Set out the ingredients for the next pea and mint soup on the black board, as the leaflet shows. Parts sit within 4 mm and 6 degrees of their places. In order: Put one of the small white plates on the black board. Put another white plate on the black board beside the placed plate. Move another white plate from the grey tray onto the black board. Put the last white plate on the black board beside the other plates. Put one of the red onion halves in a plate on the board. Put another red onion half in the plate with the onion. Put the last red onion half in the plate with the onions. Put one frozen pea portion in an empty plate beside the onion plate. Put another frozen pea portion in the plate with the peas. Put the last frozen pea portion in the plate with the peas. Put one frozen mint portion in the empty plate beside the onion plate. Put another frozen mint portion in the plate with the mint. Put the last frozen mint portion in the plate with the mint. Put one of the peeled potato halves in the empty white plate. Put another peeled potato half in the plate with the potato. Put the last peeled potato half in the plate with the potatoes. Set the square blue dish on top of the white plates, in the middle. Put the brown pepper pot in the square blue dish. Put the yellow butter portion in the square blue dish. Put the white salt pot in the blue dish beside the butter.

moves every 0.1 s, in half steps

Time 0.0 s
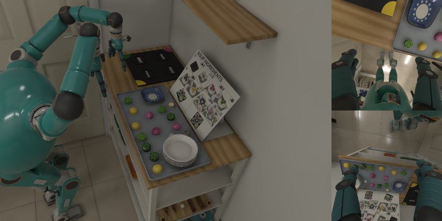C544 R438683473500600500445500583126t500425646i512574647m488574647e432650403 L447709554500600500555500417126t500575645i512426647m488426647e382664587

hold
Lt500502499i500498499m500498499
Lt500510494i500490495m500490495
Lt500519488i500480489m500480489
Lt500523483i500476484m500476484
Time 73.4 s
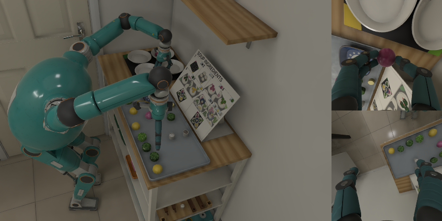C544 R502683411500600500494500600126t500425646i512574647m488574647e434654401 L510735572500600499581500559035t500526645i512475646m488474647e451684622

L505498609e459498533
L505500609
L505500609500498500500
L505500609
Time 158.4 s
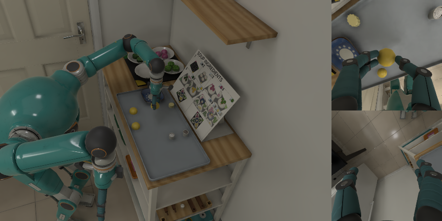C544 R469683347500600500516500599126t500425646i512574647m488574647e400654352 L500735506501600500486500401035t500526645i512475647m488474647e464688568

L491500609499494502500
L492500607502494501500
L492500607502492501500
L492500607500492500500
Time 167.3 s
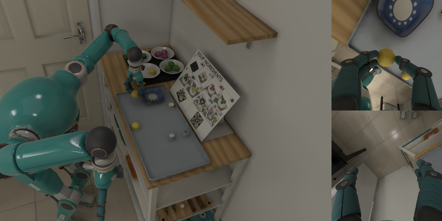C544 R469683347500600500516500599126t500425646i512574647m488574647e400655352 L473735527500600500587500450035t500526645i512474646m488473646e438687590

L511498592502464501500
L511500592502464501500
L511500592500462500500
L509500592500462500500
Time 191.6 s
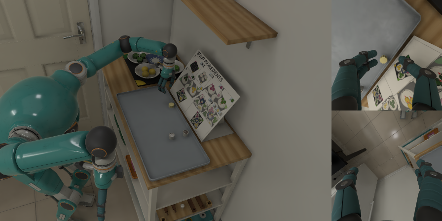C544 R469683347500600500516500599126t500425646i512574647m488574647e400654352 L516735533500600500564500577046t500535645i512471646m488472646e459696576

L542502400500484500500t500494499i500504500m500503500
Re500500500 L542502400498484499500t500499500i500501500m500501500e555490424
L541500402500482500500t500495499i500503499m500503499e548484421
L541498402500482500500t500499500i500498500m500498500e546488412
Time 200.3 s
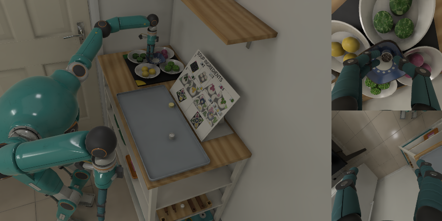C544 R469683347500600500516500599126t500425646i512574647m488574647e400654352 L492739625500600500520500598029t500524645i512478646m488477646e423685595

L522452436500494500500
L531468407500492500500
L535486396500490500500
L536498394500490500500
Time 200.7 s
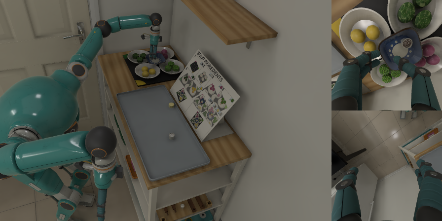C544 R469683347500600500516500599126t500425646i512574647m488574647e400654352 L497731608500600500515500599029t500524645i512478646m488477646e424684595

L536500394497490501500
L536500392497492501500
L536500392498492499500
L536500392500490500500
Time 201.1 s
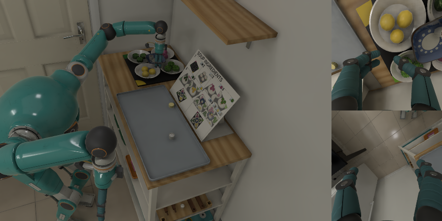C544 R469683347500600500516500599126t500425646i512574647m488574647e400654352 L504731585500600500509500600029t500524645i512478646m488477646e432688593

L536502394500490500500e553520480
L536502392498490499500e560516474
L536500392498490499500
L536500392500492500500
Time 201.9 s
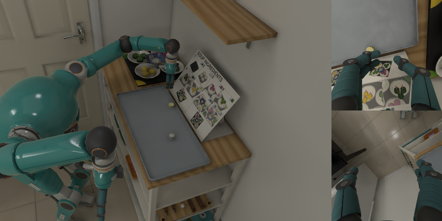C544 R469683347500600500516500599126t500425646i512574647m488574647e400654352 L518731541500600500495500600029t500524645i512478646m488477646e459696576

L527534420500494500500
L518544447500494500500
L508548475498494499500
L503536492
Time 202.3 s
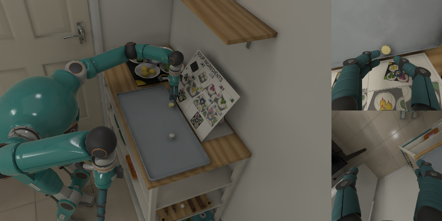C544 R469683347500600500516500599126t500425646i512574647m488574647e400654352 L523740526499600500490500599029t500524645i512478646m488477646e465701569

L500518500i500499500
hold
hold
L500516500t500505500i500495500m500495500
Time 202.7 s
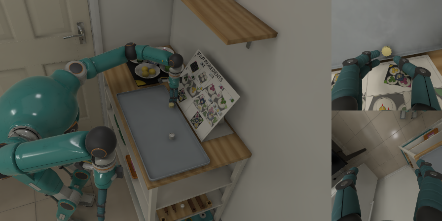C544 R469683347500600500516500599126t500425646i512574647m488574647e400654352 L523742526500600499489501599030t500524645i512477646m488477646e465702570

L502536501t500508500i500492500m500492500
L501546503502500501500
L500542500
L500536500
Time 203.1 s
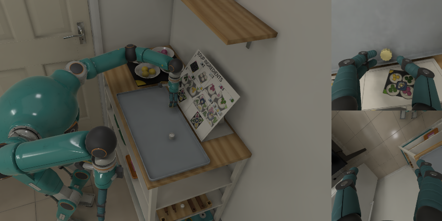C544 R469683347500600500516500599126t500425646i512574647m488574647e400654352 L523751526499600500489500599044t500531645i512470646m488470646e465705571

L500526500
L500516500
hold
L500500500501500498500
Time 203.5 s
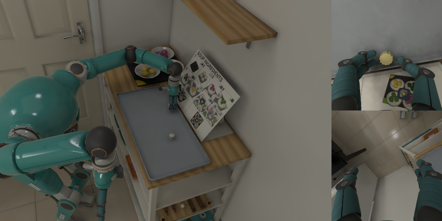C544 R469683347500600500516500599126t500425646i512574647m488574647e400654352 L523754526499600500489500599045t500532645i512469646m488469646e464707571

hold
hold
Lt500496500i500503500m500504500
Lt500488500i500511500m500512500
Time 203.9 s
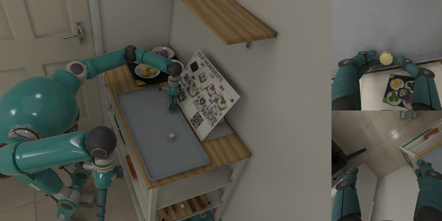C544 R469683347500600500516500599126t500425646i512574647m488574647e400654352 L523754526500600500489500599045t500532645i512469646m488469646e464707571

hold
Lt500490500i500511500m500511500
Lt500497500i500502500m500502500
Lt500498499m500501499
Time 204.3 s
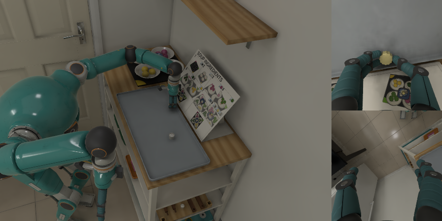C544 R469683347500600500516500599126t500425646i512574647m488574647e400654352 L523754526500600500489500599024t500521646i512480646m488479647e464706571

L500496500t500495499i500502500m500504499
L500472500500502500500t500496499
L499446504m500505499e501472498
L494426519500508500500i500502499
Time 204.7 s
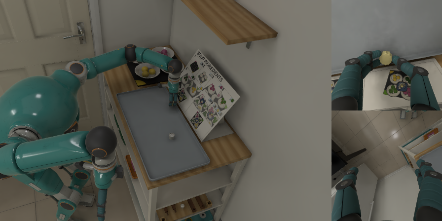C544 R469683347500600500516500599126t500425646i512574647m488574647e400654352 L523750526500600500490500600023t500520646i512480647m488479647e464704571

L489420539499512502500
L482438566499514502500
L476466589500516500500
L474486603500516500500
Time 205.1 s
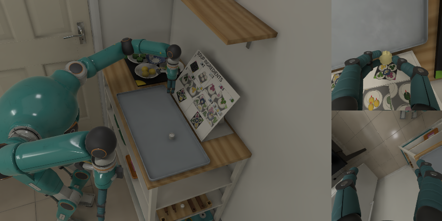C544 R469683347500600500516500599126t500425646i512574647m488574647e400654352 L519736539500600500500500600023t500520646i512480646m488479647e458698577

L473494605500516500500
L471500606502516501500
L471500606502514501500
L471500604500514500500
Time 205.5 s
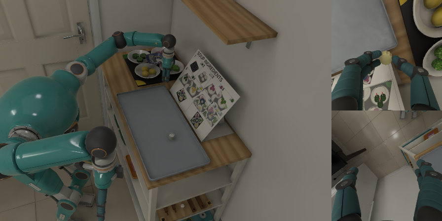C544 R469683347500600500516500599126t500425646i512574647m488574647e400654352 L514735562500600500512500599023t500520646i512480646m488479647e446694587

L471500604500516500500
L473500605500516500500
L473500605502514501500
L471500604502514501500
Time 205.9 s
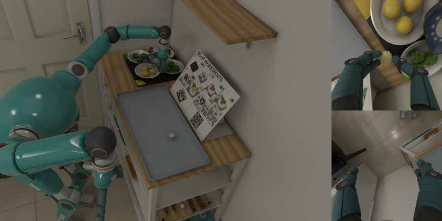C544 R469683347500600500516500599126t500425646i512574647m488574647e400654352 L508735585500600500523500597023t500520646i512480646m488479647e435690592

L471500604500516500500
L471500604500516500500
L472500602502516501500
L475500593502514501500
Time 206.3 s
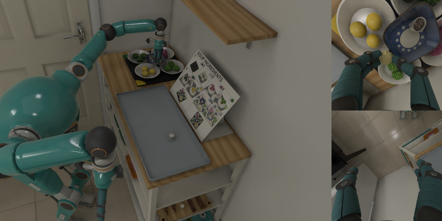C544 R469683347500600500516500599126t500425646i512574647m488574647e400654352 L503735607500600500534500594023t500520646i512480646m488479647e430688594

L477500581502512501500
L481502563500510500500
L487502544500506500500
L494502523
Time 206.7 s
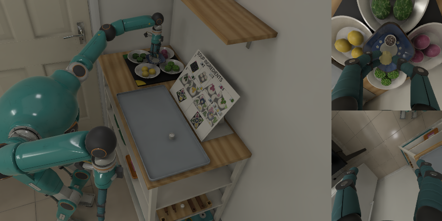C544 R469683347500600500516500599126t500425646i512574647m488574647e400654352 L499736621500600499540500592023t500520646i512480646m488479647e430689594

L499500508502502501500
hold
L501500498
hold
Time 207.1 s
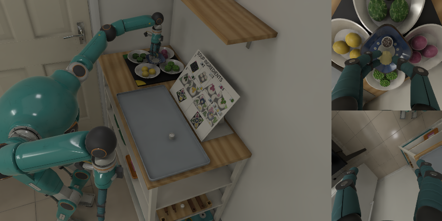C544 R469683347500600500516500599126t500425646i512574647m488574647e400654352 L499736622500600500541500591023t500520646i512480646m488479647e431689594

L500504500
L500520500
L502536501
L501540503
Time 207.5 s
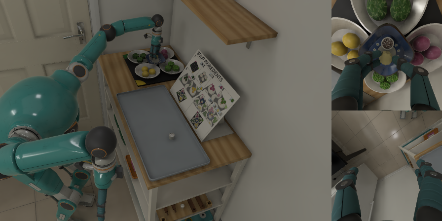C544 R469683347500600500516500599126t500425646i512574647m488574647e400654352 L499740622500600500541500591023t500520646i512480646m488479647e430689594

L500534500
L498518499
L500506500
hold
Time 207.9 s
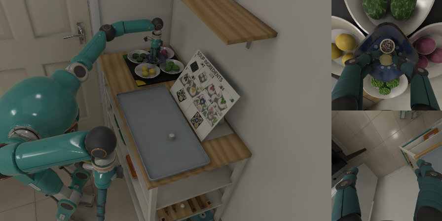C544 R469683347500600500516500599126t500425646i512574647m488574647e400654352 L499744622500600500541500591023t500520645i512481646m488480647e429690594

hold
L500502500i500501500m500503499
Lt500499500i500501500m500501500
Lt500501500i500499500m500499500
Lt500502500i500498500m500498500
Lt500504500i500496500m500496500
Lt500505500i500495500m500495500
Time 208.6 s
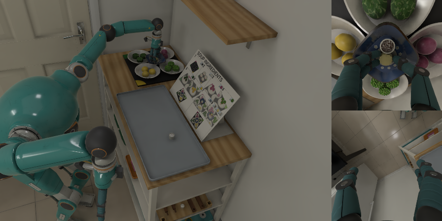C544 R469683347500600500516500599126t500425646i512574647m488574647e400654352 L499744622500600500541500591029t500523646i512478646m488477647e429690594

Lt500505500
Li500497500m500498500
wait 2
L500496500
L501472496
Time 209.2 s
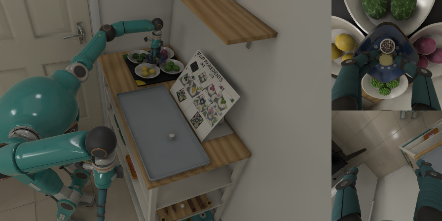C544 R469683347500600500516500599126t500425646i512574647m488574647e400654352 L499744622500600500541500591036t500527646i512474646m488474647e429690594

L503448486
L508446452
L513460416
L519478394
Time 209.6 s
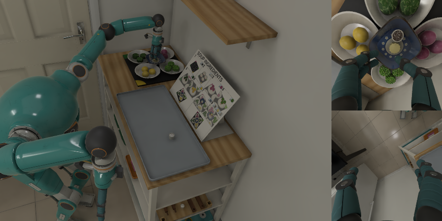C544 R469683347500600500516500599126t500425646i512574647m488574647e400654352 L500734612500600500541500591036t500527646i512474646m488474647e429688594

L520492389
L521498387498500499500
L519500386
L519502386e528506491
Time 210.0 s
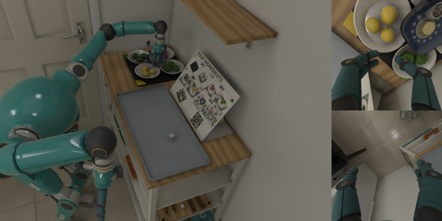C544 R469683347500600500516500599126t500425646i512574647m488574647e400654352 L504733591500600501541499591036t500527646i512474646m488474647e431688594

L519502388
L521500387
L519502386
L519500386
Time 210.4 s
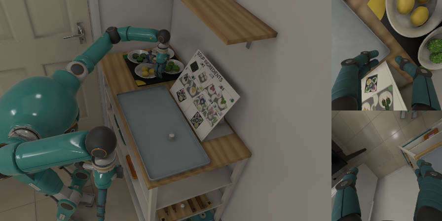C544 R469683347500600500516500599126t500425646i512574647m488574647e400654352 L508733564500600501541499591036t500527646i512474646m488474647e440691590

L519500388
L519500388
L519500386
L519500386
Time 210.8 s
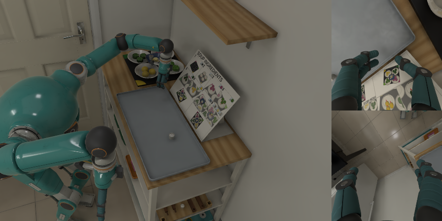C544 R469683347500600500516500599126t500425646i512574647m488574647e400654352 L511733540500600501541500591036t500527646i512474646m488474647e453696581

Re500500500 L519502388498502499500e559502444
L519502388e556492439
L519500388e554486434
L519500386e552484427
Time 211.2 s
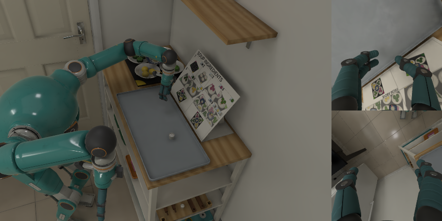C544 R469683347500600500516500599126t500425646i512574647m488574647e400653352 L515733516500600500542500591036t500527646i512474646m488474647e465695568

L519500386e550492422
L519500388e548498413
L519500388e540490412
L519500388e532480410
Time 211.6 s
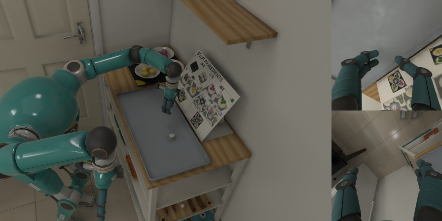C544 R469683347500600500516500599126t500425646i512574647m488574647e400654352 L519733491500600500542500591036t500527646i512474646m488474647e475693549

L518506390e527486406
L516516402
L512528420
L508538450
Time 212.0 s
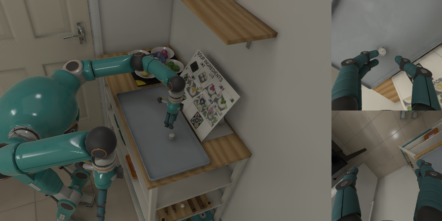C544 R469683347500600500516500599126t500425646i512574647m488574647e400654352 L522736470500600500542500591036t500527646i512474646m488474647e480693531

L503538478
L501526496
hold
hold
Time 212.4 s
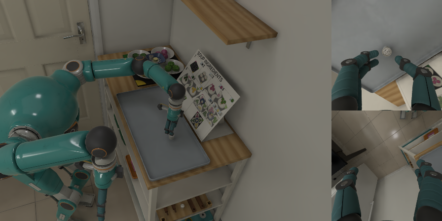C544 R469683347500600500516500599126t500425646i512574647m488574647e400654352 L522742468500600500542500591036t500527646i512474646m488474647e480695529

hold
L499526502t500503500i500497500m500497500
L499550502500502500500
L499554502
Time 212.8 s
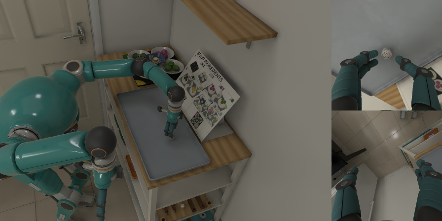C544 R469683347500600500516500599126t500425646i512574647m488574647e400654352 L522747468500600500542500591040t500529646i512472646m488472647e481698530

L498542499
L498524499
L500508500
hold
hold
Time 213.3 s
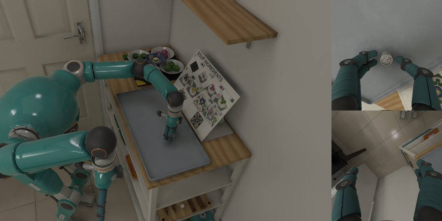C544 R469683347500600500516500599126t500425646i512574647m488574647e400654352 L522753468500600500543500591042t500530646i512471646m488471647e481701530

Lt500495500i500504500m500505500
Lt500487500i500512500m500512500
Lm500513500
Lt500498499i500504500m500504499
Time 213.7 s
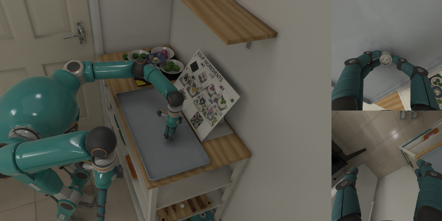C544 R469683347500600500516500599126t500425646i512574647m488574647e400654352 L522753468500600500543500591022t500520646i512481646m488481647e481701530

Lt500496498i500503499m500504498
Lt500495498i500502499
L500494500m500504499
L500470500
